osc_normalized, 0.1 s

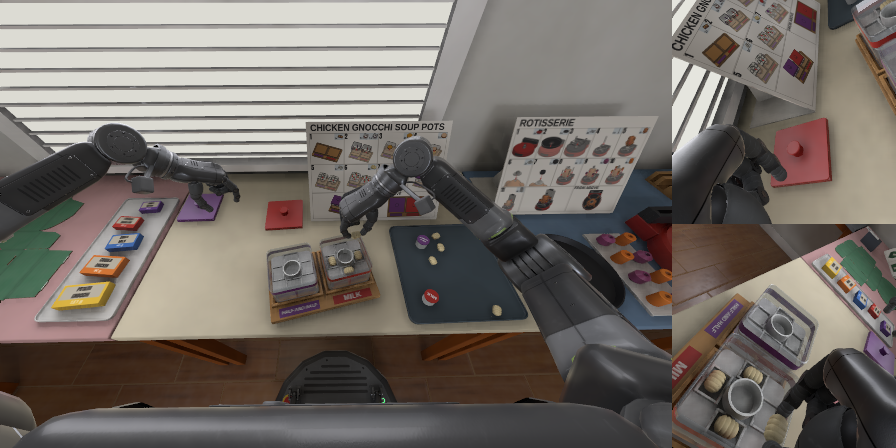R 408 -52 137, 0 -1 -100, -23 97 -1, 11, tips 15 29 124, 15 66 125, 6 44 66, -10 42 59, -22 40 53. L 489 290 162, 1 0 -100, -50 87 -1, 33, tips 15 -13 124, 15 -80 125, 6 -43 74, -10 -41 66, -21 -39 60. Base. Head -1 50. Camera 85 1 587, 62 -1 -79, -1 -100 0

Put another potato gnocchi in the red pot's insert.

[-0.002, 0.062, -0.025, -0.006, 0.002, 0.017, 1.00, 0.000, 0.000, 0.000, 0.000, 0.000, 0.000, 0.000, 0.000, 0.000, 0.000, 0.000, 0.000, 0.000, 0.000, 0.000, 0.000, 0.002, 0.000, 0.000, 0.000, 0.000, 0.30, 0.000, 0.000, 0.000, 0.000, 0.000, 0.000, 0.000, 0.000, 0.000, 0.000, 0.000, 0.000, 0.000, 0.000, 0.000, 0.000, 0.000, 0.000, 0.000, 0.000]
